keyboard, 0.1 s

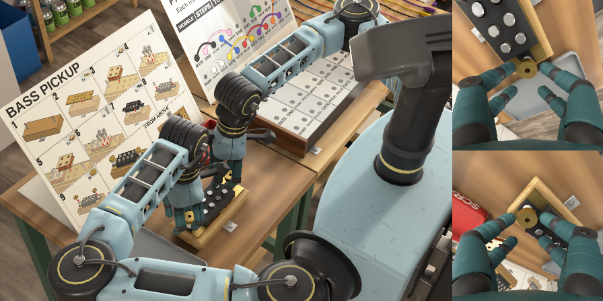R 5 941 808, -12 99 -2, 10 0 -100, 30, tips 19 -23 131, 19 23 131, -19 23 131, -19 -23 131. L -74 943 693, -5 100 -2, 38 0 -92, 30, tips 18 23 131, 19 -23 131, -19 -22 131, -19 23 131. Base. Camera 1016, 1 73 68, 100 -1 0

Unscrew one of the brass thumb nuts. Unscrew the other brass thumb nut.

R> d1 w3 e9 x1 L> w3 e10 x1
